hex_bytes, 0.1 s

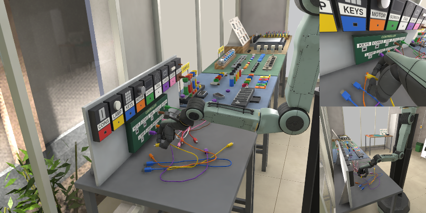R -50 628 1135, -44 89 -13, -27 1 96, 0, tips 23 42 128, 25 67 130, 8 54 76, -13 52 67. Base. Camera 1550, -3 36 93, 100 8 0

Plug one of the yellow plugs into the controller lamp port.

80C8C781473F7EC996FFF800800800800800800800800800800800800800800800
